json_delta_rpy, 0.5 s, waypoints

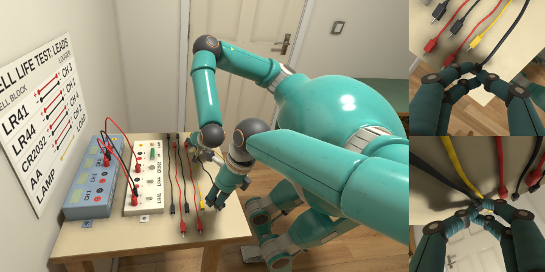R 418 -155 18, 3 -76 -65, 91 -26 34, 0, tips 0 -6 143, 12 13 147, -12 -2 143. L 411 173 66, 12 -16 -98, -78 -62 1, 0, tips 0 8 145, 12 -13 147, -12 0 143. Base. Camera 553 550 526, -18 -82 -55, -98 16 8

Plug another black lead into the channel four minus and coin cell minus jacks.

{"right": {"position": {"x": -0.2, "y": 1.4, "z": 7.9}, "rotation": {"roll": 0.3, "pitch": 0.3, "yaw": 0.1}, "thumb": {"thumb_x": 0.0, "thumb_y": 25.6, "thumb_z": -17.2}, "index": {"index_x": 0.0, "index_y": -27.2, "index_z": -13.9}, "middle": {"middle_x": 0.0, "middle_y": -17.9, "middle_z": -11.0}}, "left": {"position": {"x": 0.3, "y": 0.0, "z": -0.1}, "thumb": {"thumb_x": 0.0, "thumb_y": -10.3, "thumb_z": -5.0}, "index": {"index_x": 0.0, "index_y": 18.6, "index_z": -8.7}, "middle": {"middle_x": 0.0, "middle_y": 2.7, "middle_z": -1.0}}, "base": {"forward": 0.0, "left": -0.1, "turn_left": 0.0}}
